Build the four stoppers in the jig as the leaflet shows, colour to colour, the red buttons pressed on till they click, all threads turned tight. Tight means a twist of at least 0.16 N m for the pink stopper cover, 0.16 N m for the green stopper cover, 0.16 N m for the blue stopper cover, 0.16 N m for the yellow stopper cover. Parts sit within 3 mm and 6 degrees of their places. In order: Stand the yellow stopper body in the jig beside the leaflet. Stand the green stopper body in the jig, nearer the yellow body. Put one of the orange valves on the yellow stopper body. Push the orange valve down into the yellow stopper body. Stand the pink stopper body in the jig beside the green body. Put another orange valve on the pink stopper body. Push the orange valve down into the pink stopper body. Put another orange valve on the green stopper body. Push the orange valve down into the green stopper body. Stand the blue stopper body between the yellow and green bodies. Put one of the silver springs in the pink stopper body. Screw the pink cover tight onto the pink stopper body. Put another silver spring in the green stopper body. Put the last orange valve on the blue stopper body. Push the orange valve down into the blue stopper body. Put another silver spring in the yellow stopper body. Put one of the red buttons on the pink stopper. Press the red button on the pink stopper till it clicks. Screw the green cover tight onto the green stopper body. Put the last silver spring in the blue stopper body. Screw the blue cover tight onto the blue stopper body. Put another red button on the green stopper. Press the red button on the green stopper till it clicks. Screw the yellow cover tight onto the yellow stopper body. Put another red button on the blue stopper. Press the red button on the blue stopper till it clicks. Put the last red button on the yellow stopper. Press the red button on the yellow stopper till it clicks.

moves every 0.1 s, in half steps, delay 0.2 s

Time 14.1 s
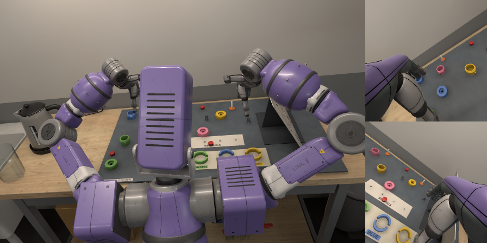C536 R536642449500600500500500600096t515488623i521606624m504606625r487607622e583617370 L434651486500600500500500400096t515512623i521394624m504394625r487393622e378639426

hold
R500494500 L500494500e504508508
R500478498e495476490 L500478498e513514519
R500462498502500500500e491456486 L500460498502500500500e521508525
R500450498e491446486 L500448498e525498523
R500448498e491446490 L500448500e529490521
R500454500e492450492 L500456502e527488517
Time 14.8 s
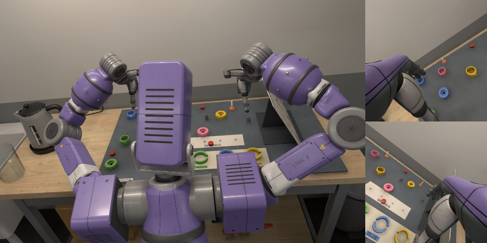C536 R536636449500600501500499600096t515488623i521606624m504606625r487607622e582612369 L434644486500600501499501400096t515512623i521394624m504394625r487393622e380641430

R500464502e494452494 L500466502e525492515
R500482504498500500500e500462498 L500484502498500500500e521502511
R500498504e500482500 L500500502e514512509
hold
hold
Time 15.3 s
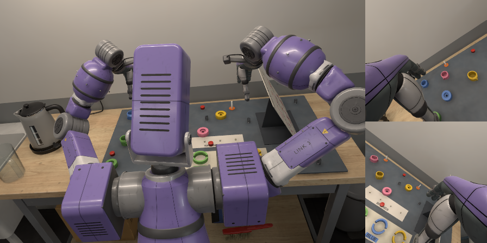C536 R536627449500600500500500600096t515488623i521606624m504606625r487607622e581599367 L434635486501600500500500400096t515512623i521394624m504394625r487393622e387639434

hold
hold
hold
Ri501500500r500492501
Ri502500500m501500500r500462496 L500500500
Rm502500500r502438471
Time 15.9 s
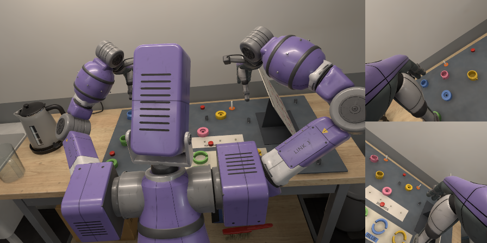C536 R536627449500600500500500600096t515488623i521606624m504606625r487607622e581599367 L434636486500600500499500400096t515512623i521394624m504394625r487393622e388640435

Rm502500500r503448450
Ri501500500r503475455
Rr501496474
Rr500500491
Rr500501496
